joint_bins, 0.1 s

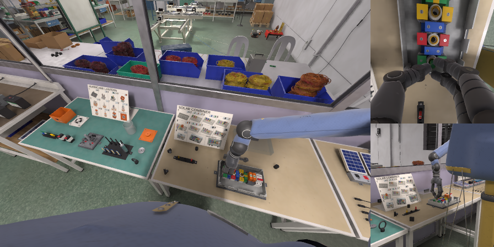R joints 84 39 -120 125 -65 -19 -7, 484 -175 91, -8 0 -100, -100 0 8, 0, tips 0 -13 176, 15 11 179, -15 8 176. Torso joints 846. Base. Camera 132 12 907, 62 16 -77, 24 -97 0

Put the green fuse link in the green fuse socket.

127 128 128 127 129 127 127 0 128 128 128 128 128 128 128 128 128 128 128 128 128
